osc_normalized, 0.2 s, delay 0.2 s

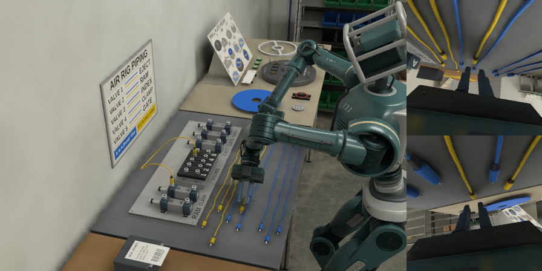R 421 -372 41, -1 -77 -64, 100 -1 1, 19. L 426 209 41, 0 77 -64, -100 0 1, 19. Base. Camera 146 1530 1129, 26 -81 -52, -96 -29 -2

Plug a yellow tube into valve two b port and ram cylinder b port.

[0.008, 0.006, -0.062, 0.000, 0.000, 0.000, 0.66, 0.017, 0.001, -0.071, 0.000, 0.000, 0.000, 0.66, 0.000, 0.000, 0.000]
